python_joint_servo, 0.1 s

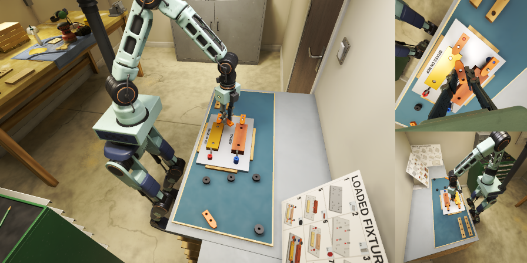R joints -49 29 -40 115 27 44 31, 447 119 109, 0 0 -100, 62 79 1, 23. Torso joints 401. Base. Camera 549 -608 786, -23 66 -72, 96 25 -8
arm.servo_j([-0.847, 0.514, -0.692, 2.009, 0.470, 0.774, 0.541])
arm.gripper.move(0.023)
torso.move(0.401)
base.move(0.000, 0.000, 0.000)

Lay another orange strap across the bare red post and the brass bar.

arm.servo_j([-0.812, 0.482, -0.787, 2.101, 0.505, 0.756, 0.700])
arm.gripper.move(0.013)
